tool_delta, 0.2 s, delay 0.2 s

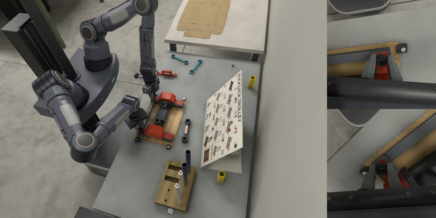R -232 1044 652, 1 100 0, 79 -1 62, 22. L -163 1044 873, 0 100 -1, 50 1 86, 22. Base. Camera 1095, -8 80 59, 100 10 0

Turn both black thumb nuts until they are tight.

R501501500500499599478 L498501499499500593478 B500500500
